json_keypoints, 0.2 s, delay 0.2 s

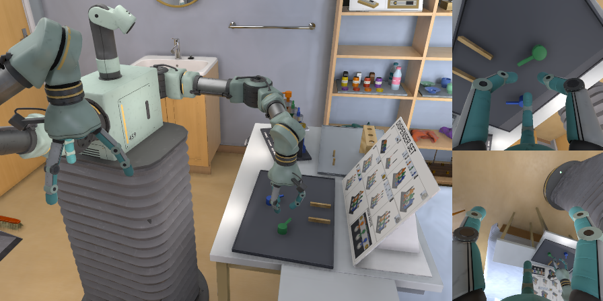R 279 -419 1175, 0 0 -100, 0 100 0, 142, tips 0 -82 147, 71 41 147, -71 41 147. L 565 23 872, -1 0 -100, -27 -96 0, 39, tips 0 28 147, 24 -14 146, -24 -14 146. Base. Camera 764 -868 1537, -35 81 -47, 93 38 -2
{"right": {"points": [278.9, -419.4, 1294.8, 278.5, -500.4, 1174.8, 278.6, -338.3, 1174.8], "thumb": [0.0, -81.9, 146.7], "index": [70.7, 40.8, 146.7], "middle": [-70.7, 40.8, 146.7]}, "left": {"points": [566.0, 22.0, 991.6, 556.7, -6.1, 871.6, 572.6, 51.2, 871.7], "thumb": [0.0, 27.6, 146.9], "index": [24.2, -13.9, 146.1], "middle": [-24.1, -13.9, 146.4]}, "base": [0.0, 0.0, 0.000]}

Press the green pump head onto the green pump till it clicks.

{"right": {"points": [278.7, -419.5, 1294.8, 278.3, -500.7, 1174.8, 278.4, -338.6, 1174.7], "thumb": [0.0, -81.8, 146.7]}, "left": {"points": [575.7, -26.6, 975.5, 562.9, -53.5, 855.5, 587.9, 0.7, 855.5], "index": [24.3, -13.9, 146.1], "middle": [-24.3, -14.1, 146.4]}, "base": [0.1, 0.2, 0.000]}
